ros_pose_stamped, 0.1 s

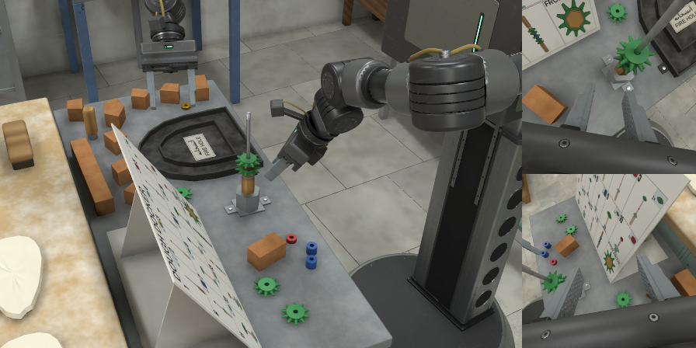R 623 -226 247, 32 70 -64, 91 -41 0, 66. L 493 -49 147, 32 -46 -83, -82 -58 0, 34. Base. Camera 1104 833 985, -43 -65 -62, -84 54 2
right_pose: {position: {x: 0.6226, y: -0.2262, z: 0.2469}, orientation: {x: -0.760, y: -0.491, z: -0.358, w: 0.232}}
right_gripper: {position: 0.0663}
left_pose: {position: {x: 0.4925, y: -0.0489, z: 0.1468}, orientation: {x: 0.850, y: -0.440, z: 0.257, w: 0.134}}
left_gripper: {position: 0.0345}
base: {forward: 0.0000, left: 0.0000, turn_left: 0.000}

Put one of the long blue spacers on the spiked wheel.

right_pose: {position: {x: 0.6228, y: -0.2264, z: 0.2466}, orientation: {x: -0.760, y: -0.491, z: -0.357, w: 0.232}}
left_pose: {position: {x: 0.4947, y: -0.0059, z: 0.1218}, orientation: {x: 0.800, y: -0.503, z: 0.276, w: 0.176}}
